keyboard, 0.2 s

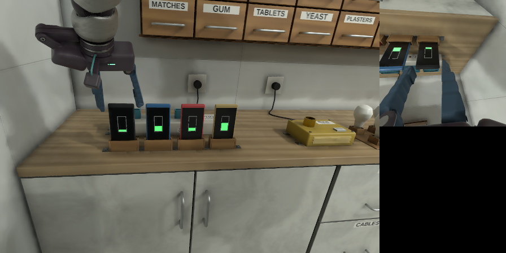R -221 182 572, -20 83 52, -93 0 -36, 82. Camera 1206, 2 38 92, 100 -5 0

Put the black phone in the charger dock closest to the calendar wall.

> a2 f20 w4
